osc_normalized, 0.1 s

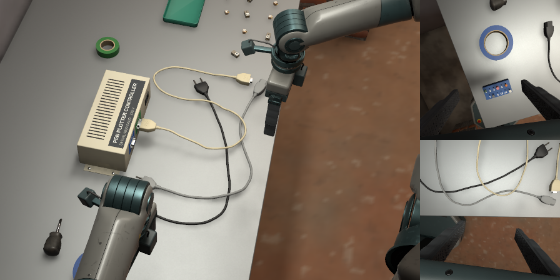R 438 -509 1041, -1 0 -100, 4 -100 0, 104. L 568 -17 1061, 0 0 -100, 0 -100 0, 128. Camera 285 491 2291, 17 -56 -81, -93 -36 5

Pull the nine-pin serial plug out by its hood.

[0.136, 0.033, -0.016, -0.001, 0.003, 0.014, -0.57, 0.000, 0.000, 0.000, 0.000, 0.000, 0.000, -1.00]
